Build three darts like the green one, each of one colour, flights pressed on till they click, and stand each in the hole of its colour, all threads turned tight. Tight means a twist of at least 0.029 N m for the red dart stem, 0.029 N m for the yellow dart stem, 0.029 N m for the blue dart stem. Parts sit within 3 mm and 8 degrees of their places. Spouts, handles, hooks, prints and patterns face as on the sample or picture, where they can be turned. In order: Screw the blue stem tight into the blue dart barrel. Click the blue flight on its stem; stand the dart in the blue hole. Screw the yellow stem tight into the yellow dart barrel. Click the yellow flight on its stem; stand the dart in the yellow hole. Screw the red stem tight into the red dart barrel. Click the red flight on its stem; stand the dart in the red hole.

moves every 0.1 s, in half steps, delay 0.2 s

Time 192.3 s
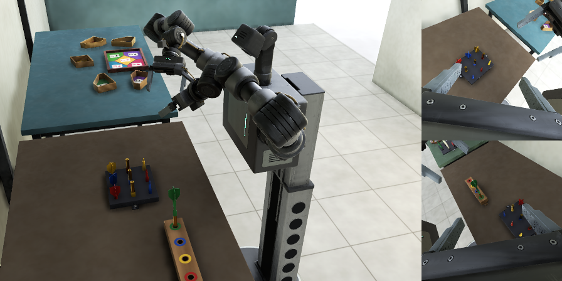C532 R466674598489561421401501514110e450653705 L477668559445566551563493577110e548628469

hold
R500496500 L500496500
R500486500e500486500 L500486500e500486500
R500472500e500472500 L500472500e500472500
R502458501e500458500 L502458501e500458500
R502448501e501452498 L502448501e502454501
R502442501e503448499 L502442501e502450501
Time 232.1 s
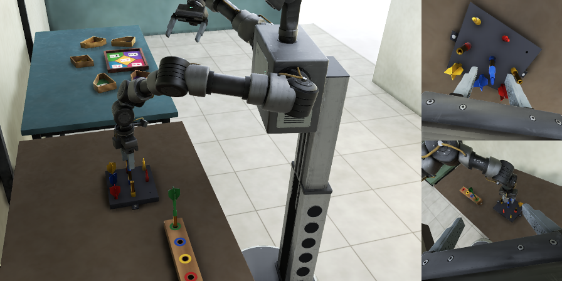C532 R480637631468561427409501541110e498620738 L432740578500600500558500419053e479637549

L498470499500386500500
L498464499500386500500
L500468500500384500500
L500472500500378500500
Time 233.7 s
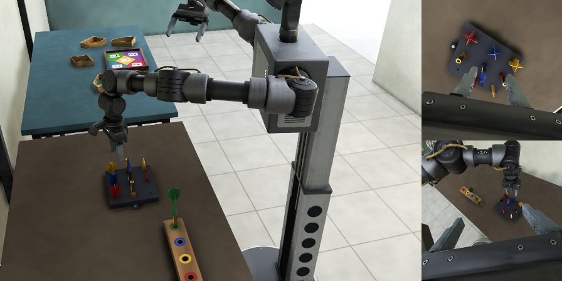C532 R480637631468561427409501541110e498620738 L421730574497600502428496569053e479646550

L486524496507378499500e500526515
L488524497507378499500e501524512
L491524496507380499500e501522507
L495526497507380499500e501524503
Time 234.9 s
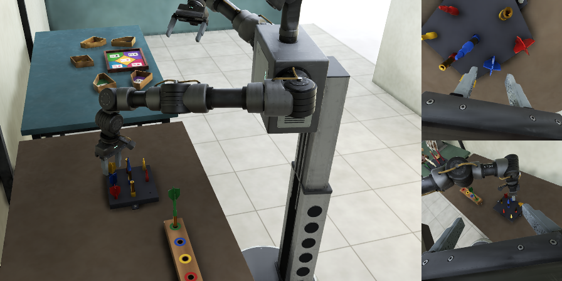C532 R480637631468561427409501541110e498620738 L417745574493600505445500416053e480659556

L500500500
hold
hold
L500518500
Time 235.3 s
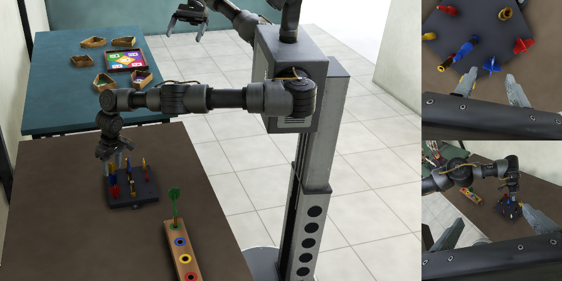C532 R480637631468561427409501541110e498620738 L417745573493600505445500417053e480660556

L500534500
L502544501
L500538500e507530519
L500532500e505522509
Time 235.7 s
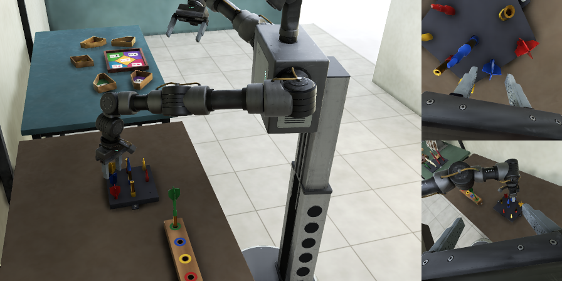C532 R480637631468561427409501541110e498620737 L417750574493600505445500417053e481665560

L500524500e503514503
L500512500500500500500e502506501
Le500502500
L500500500
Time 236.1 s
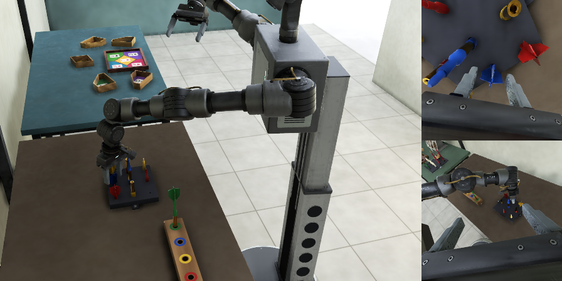C532 R480637631468561427409501541110e498620738 L417755574493600504445500417053e482668561

hold
hold
L500500500500500500460
L500500500500500500460
L501500498500500500460
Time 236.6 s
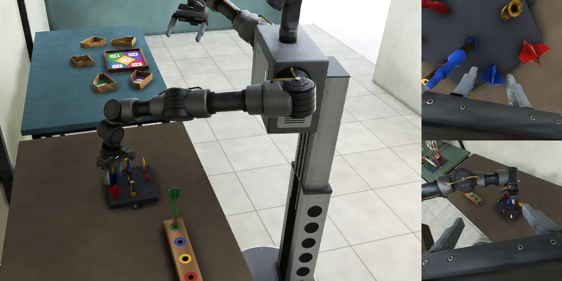C532 R480637631468561427409501541110e498620737 L417755574493600504445500417053e482668561

L501500498500500500460
L501500498500500500463
hold
L500490500
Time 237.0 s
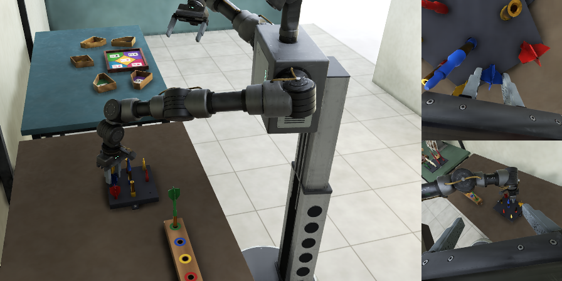C532 R480637631468561427409501541110e498620737 L417755573493600504445500417037e482668561

L500472500
L500446500500496500500
L503418499500490500500
L506392501500482500500
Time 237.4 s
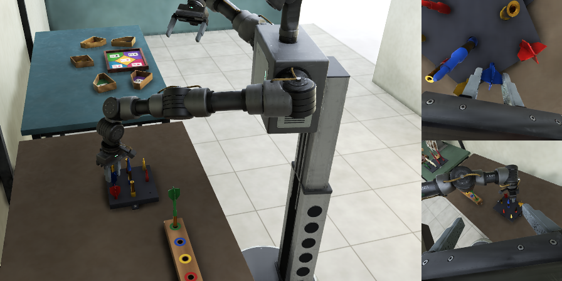C532 R480637631468561427409501541110e498620737 L417752574493600504445500416036e481666560

L511372501501474498500e492400446
L520374505501470498500e498398451
L530388507499470497500e502404453
L545424512498474499500e506424448
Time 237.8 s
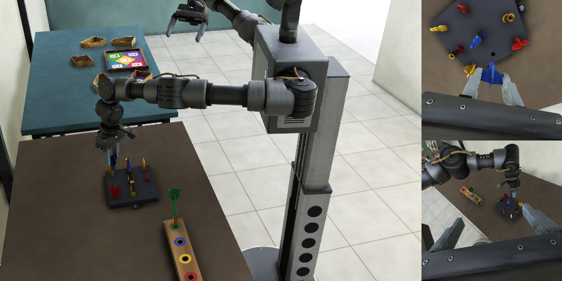C532 R480637631468561427409501541110e498620738 L417731574492600504457500410036e479652551

L557458515500478500500e507442446
L560492517501482498500e507468451
L549514514501488498500e504492467
L530520507501494498500e500504485
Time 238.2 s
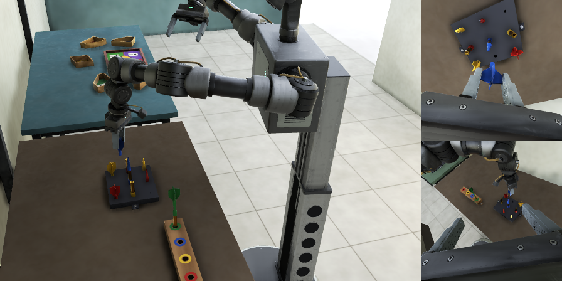C532 R480637631468561427409501541110e498620738 L428718577492600502474499403036e480634538

L514514504
hold
hold
hold
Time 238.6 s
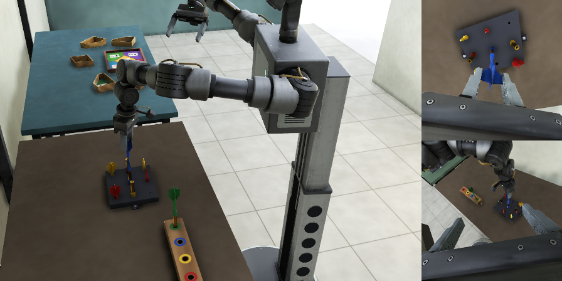C532 R480637631468561427409501541110e498620738 L432720578492600502477500403036e480635536

L498502499
L498506499
L498510499
L498512499
L498514499
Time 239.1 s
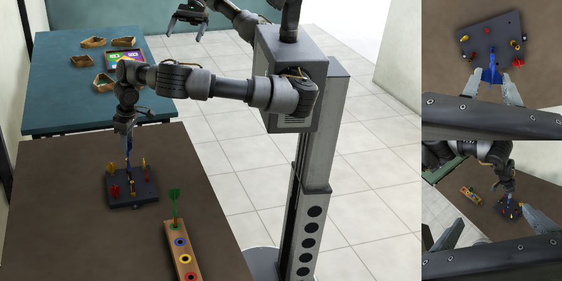C532 R480637631468561427409501541110e498620738 L432721578492600502476500403036e480635537

L500516500
L501516498
L501520498
L499520497
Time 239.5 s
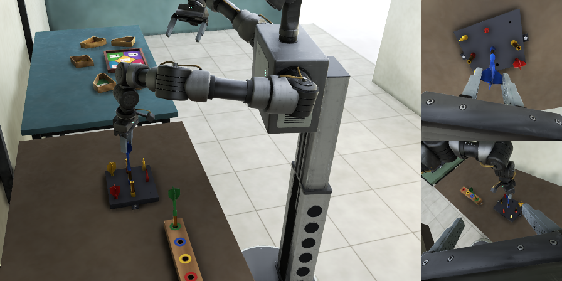C532 R480637631468561427409501541110e498620738 L431723578492600502476500403036e480637537

L499524497501500498500
L500528496
L500528496499500497500
L500530496
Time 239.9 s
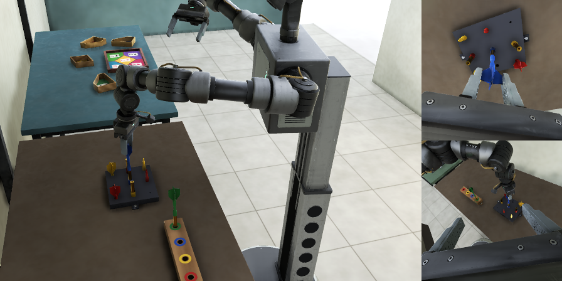C532 R480636631468561427409501541110e498620738 L431725578492600502476500403036e479639537

hold
L500532496
hold
hold
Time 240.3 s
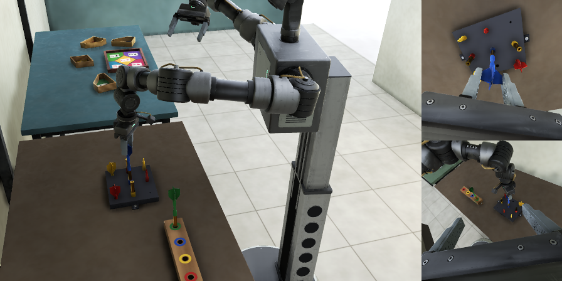C532 R481636631468561427409501541110e498620738 L431725578492600502476500403036e479639537

hold
L499520497
L500506500501500498500
L500490500
L500474500
L502452501500500500500
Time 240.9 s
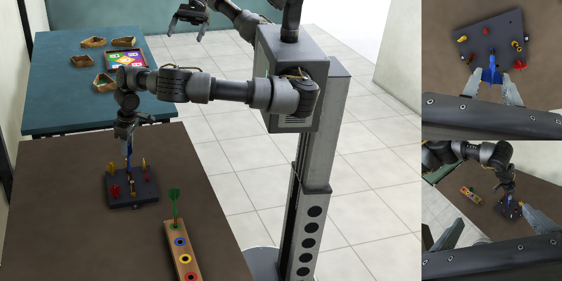C532 R480637631468561427409501541110e498620738 L431725578492600502476500403036e479639536

L504436502e509444504
L504424500e513430506
L502418501e515432507
L500432500e511454505
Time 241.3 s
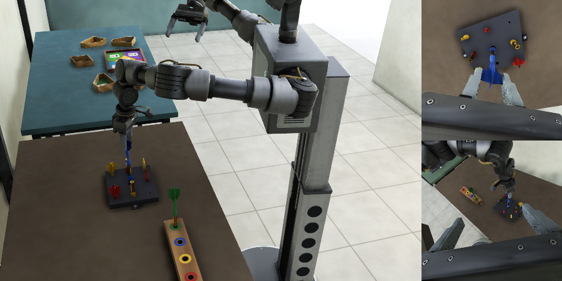C532 R480637631468561427409501541110e498620737 L431716578492600502476500403036e481629537

L498454499e510464507
L499478497
hold
hold
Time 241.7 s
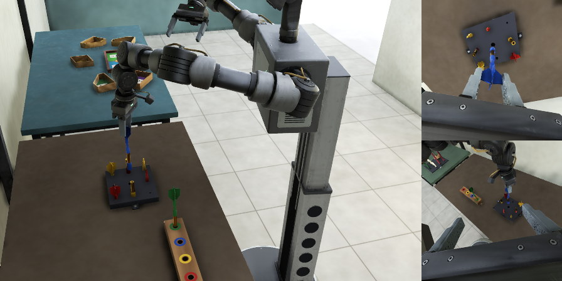C532 R480637631468561427409501541110e498620737 L432704578492600502476500403036e483621538

hold
hold
L504492482
L512486459500498500500
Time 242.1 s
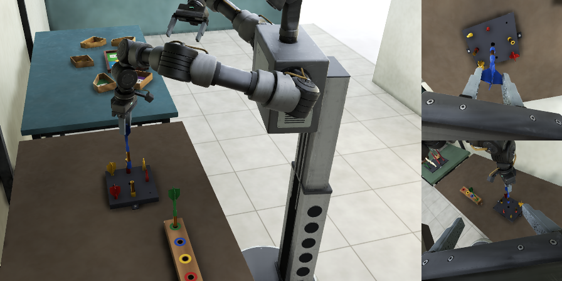C532 R480637631468561427409501541110e498620737 L432704578492600502476500403036e483621537

L524482423500490500500
L535488395500484500500
L541494373500480500500e536480384
L542498365501478498500e546474387
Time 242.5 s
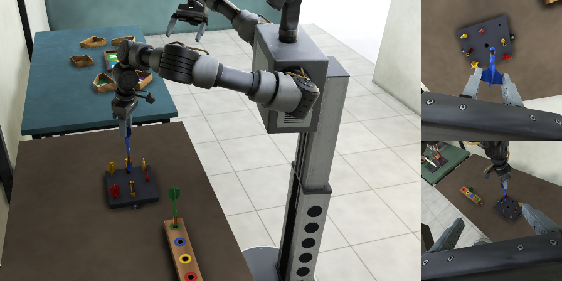C532 R480637632468561427409501541110e498620738 L434701568492600501480500402036e484619530

L546498367501476498500e553476390
L550498373500476500500e556490394
L557500376498474499500
L564500380498474499500
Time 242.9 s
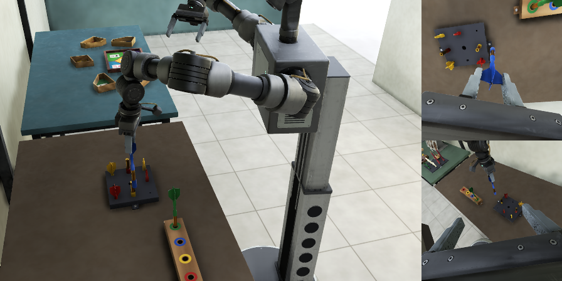C532 R480637631468561427409501541110e498620738 L444701539492600501497501400036e496615502

L576500388498476499500
L589498393500476500500e585504402
L601500406500476500500e592508406
L608504418500476500500e595514414
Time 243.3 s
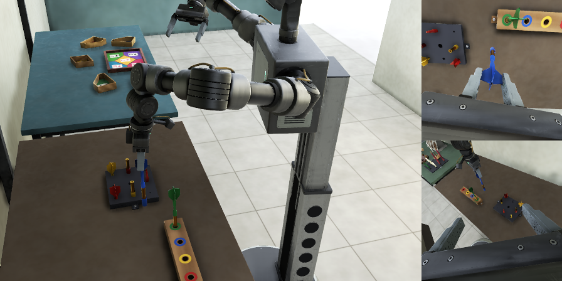C532 R480637631468561427409501541110e498620738 L458701517492600499514500401036e510617481

L606520432498478499500e587524426
L594536444499480497500e578532437
L569556461501486498500e551540457
L543568474500492500500
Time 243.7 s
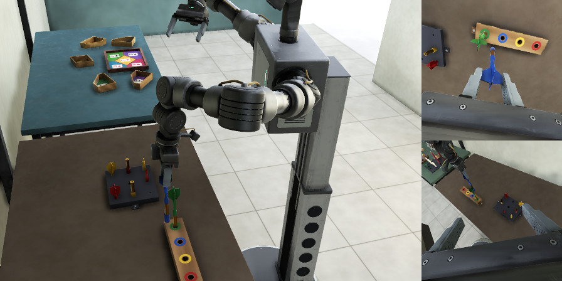C532 R480637631468561427409501541110e498620738 L477703504492600497528500404036e524619468

L521564488
L507548494
L500524500
L499508502500500500500
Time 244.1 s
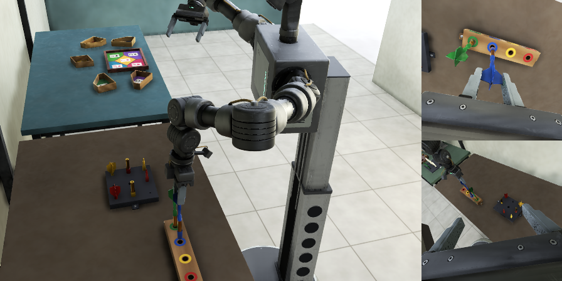C532 R480637631468561427409501541110e498620738 L484715499492600497533500406036e532627461

hold
hold
hold
hold
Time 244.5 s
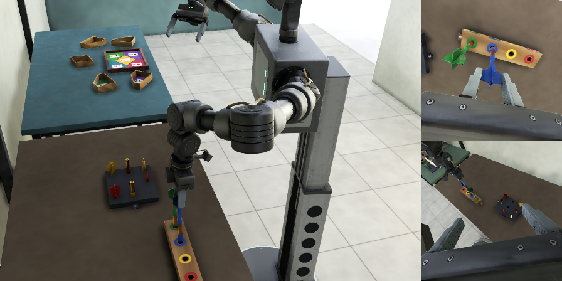C532 R480637631468561427409501541110e498620738 L484717499492600497533500406036e531629461

L499500502500502500500
L498504504500506500500
L498508504500506500500
L499510502
L500512500
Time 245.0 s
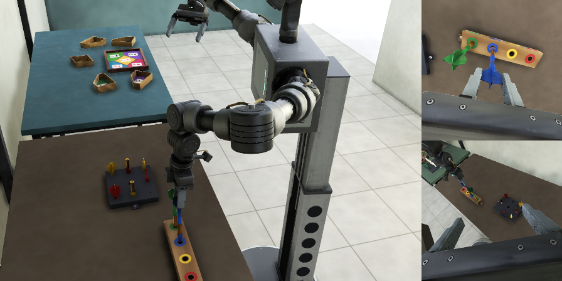C532 R480637631468561427409501541110e498620738 L484718499492600497531500405036e531629461

L501512498
L501512498
L500512500
L502512501
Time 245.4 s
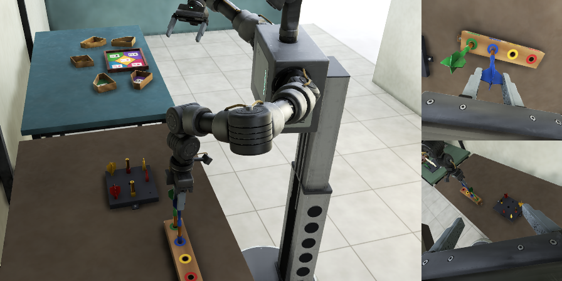C532 R480637631468561427409501541110e498620738 L484720499492600497530500405036e530630461

L502512501
L500512500
L500512500
L500512500
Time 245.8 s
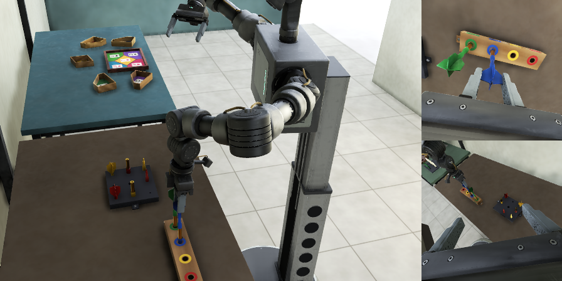C532 R480637631468561427409501541110e498620738 L484723499492600497530500405036e529632461

L500512500
L500510500
hold
hold
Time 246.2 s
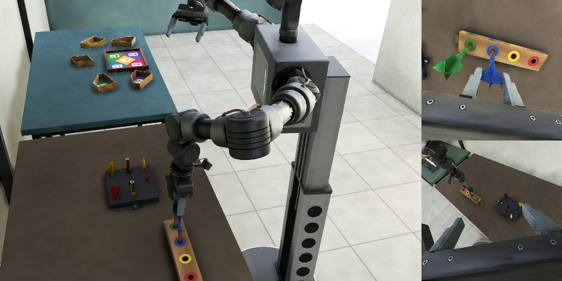C532 R480637631468561427409501541110e498620738 L484725499492600497530500405036e529633461

hold
L500500500500500500517
hold
hold
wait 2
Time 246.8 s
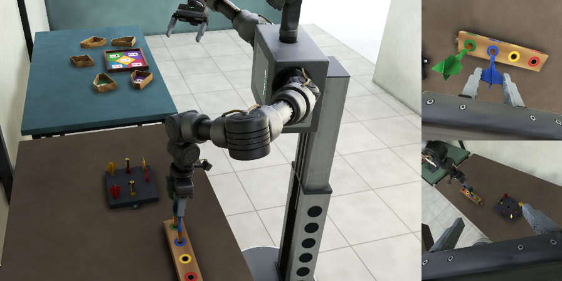C532 R480637631468561427409501541110e498620738 L484725499492600497530500405052e529633461

hold
L502490501
L502470501
L498456504e508470502
L496454509
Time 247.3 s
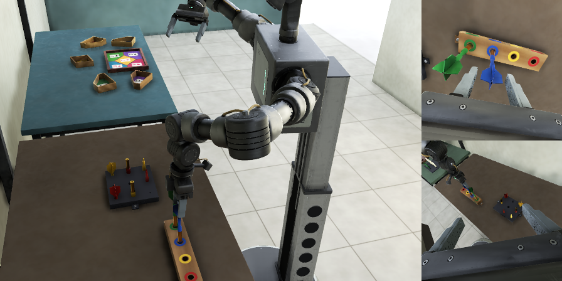C532 R480637631468561427409501541110e498620738 L484723499492600497530500405053e529632461

L489464528500502500500
L477476555502504501500
L461486585504510506500
L447492610506518516500
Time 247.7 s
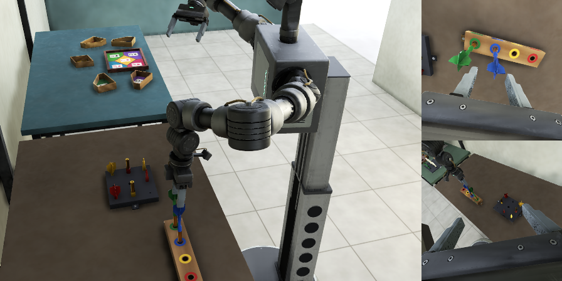C532 R480637631468561427409501541110e498620738 L483716503492600498529500404053e529628463

L440494626511524525500e435492549
L440494631511526529500e438498548
L442494632512528532500e437502555
L442496632512528532500e437506559
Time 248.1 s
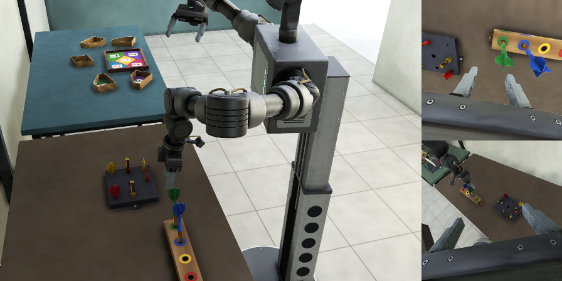C532 R480637631468561427409501541110e498620737 L471715527478597505515508401053e514625474

L438496630508528530500e433508568
L438498630504528526500e429508582
L441502629497528516500
L445508629491526505500
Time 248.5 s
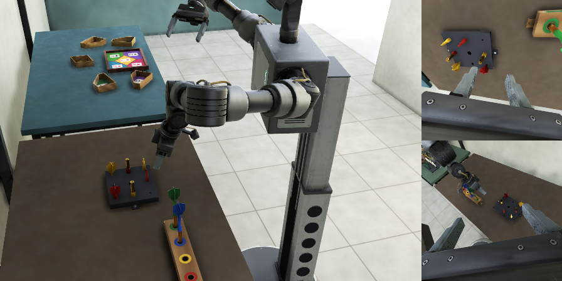C532 R480637631468561427409501541110e498620737 L460714553462591516494514401053e500626488

L448516626486526491500
L452526623481526480500
L458540615477526469500e444510668
L462552610477526465500e456524676
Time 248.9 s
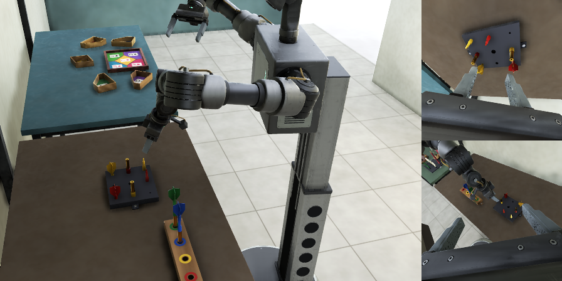C532 R480637631468561427409501541110e498620737 L451716574466593515478508403053e489627506

L468564593480526467500e470540669
L475576572483522470500e484558649
L484578545489518477500e495562621
L491578524493512486500
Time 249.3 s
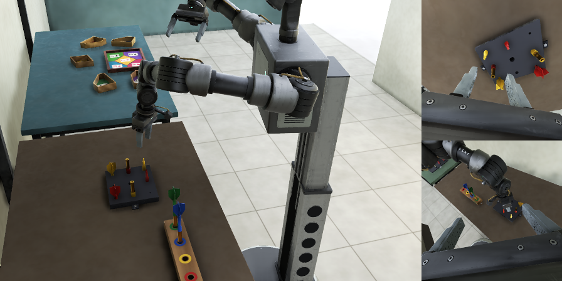C532 R480637631468561427409501541110e498620737 L444727595490599505462501408053e480632540

L495566511497508492500
L497550501
L498530499
L501514498
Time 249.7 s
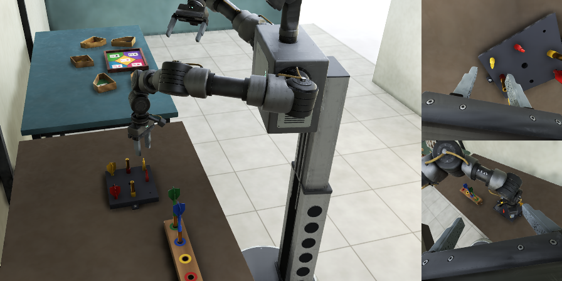C532 R480637631468561427409501541110e498620737 L442742600501600500454500411053e480645559

L500502500
hold
hold
L500518500500500500474
L500538500
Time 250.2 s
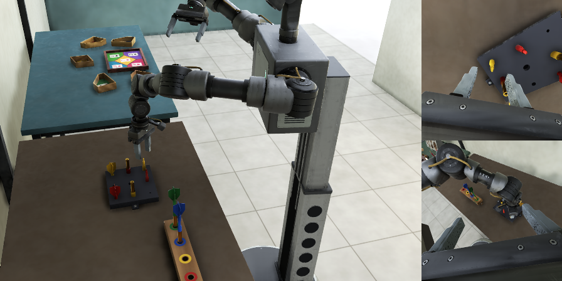C532 R480637631468561427409501541110e498620737 L442744600500600500455500411053e480647559

L500550500e501550507
L498544499
L501538498
L501528498
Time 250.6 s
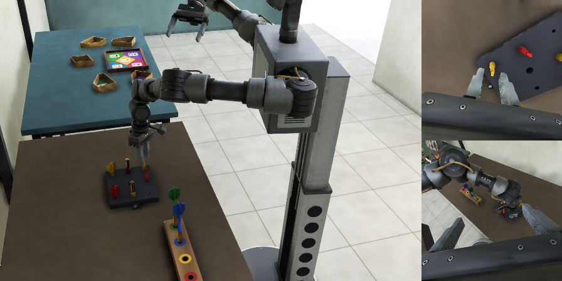C532 R480637631468561427409501541110e498620737 L442750600500600500454500411027e480652560

hold
L502504501
hold
hold
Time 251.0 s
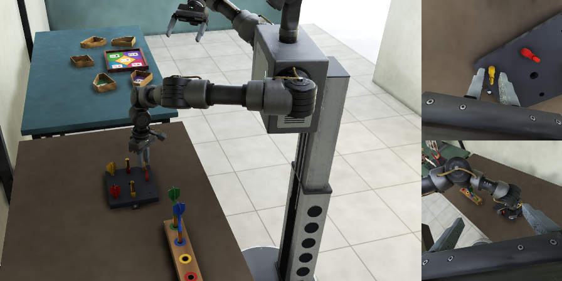C532 R480637631468561427409501541110e498620737 L442756600500600500455500411027e480657561

L500500500500500500473
hold
hold
hold
hold
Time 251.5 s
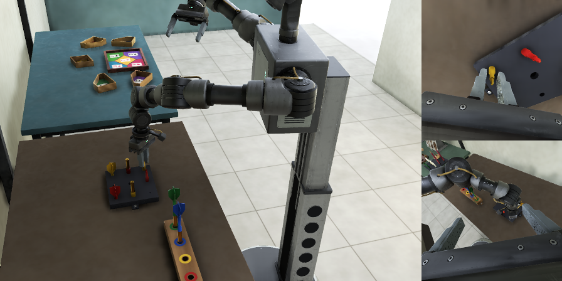C532 R480637631468561427409501541110e498620737 L442756600500600500455500411008e480657561

hold
L500496500
L500484500500498500500
L501466498500492500500
L500448491500480500500
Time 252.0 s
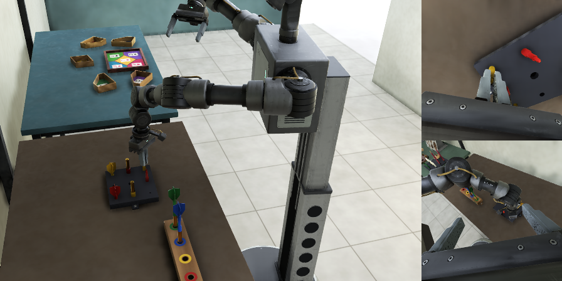C532 R480637631468561427409501541110e498620737 L442755600500600500455500411007e480657561

L499436482500468500500
L495432467500458500500
L496438452500452500500
L492446432500446500500e495466429
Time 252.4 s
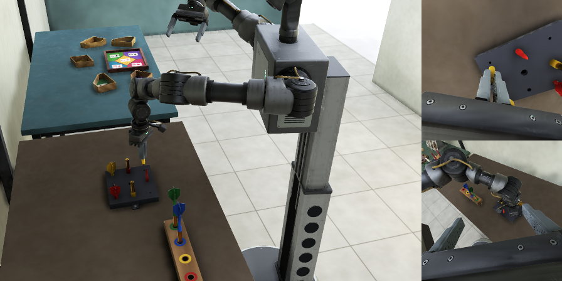C532 R480637631468561427409501541110e498620738 L442743597500600500473500404007e479650555

L490454416500442500500e499468420
L489464400501436498500
L489476394501434498500
L487484395500436500500
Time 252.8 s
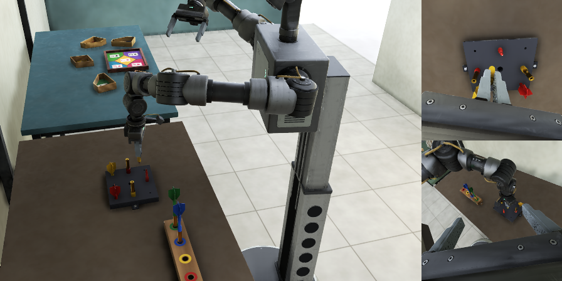C532 R480637631468561427409501541110e498620738 L440735584499600500506500400007e479645544

L489492405498446499500e509512427
L493496429498464499500e508516449
L495498449498482499500
L497500477500494500500
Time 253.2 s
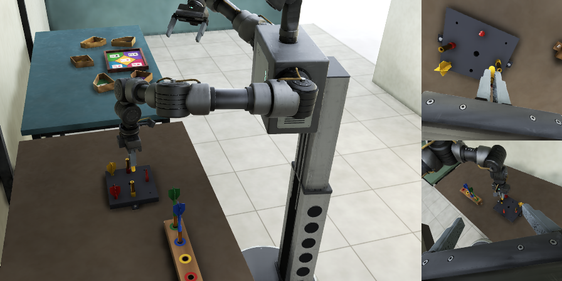C532 R480637631468561427409501541110e498620737 L437732563500600500546500411007e480646524

L499500493
hold
hold
hold
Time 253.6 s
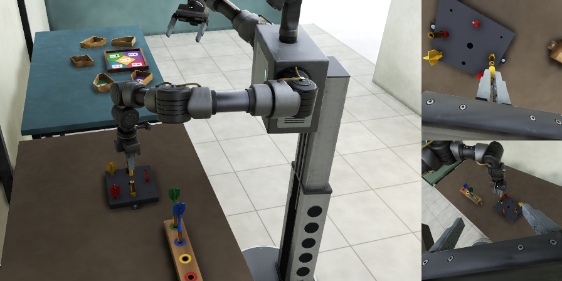C532 R480637631468561427409501541110e498620738 L437732560500600500549500413007e481646522

L500514500
L499526502
L500532500
L500524500
L500520500
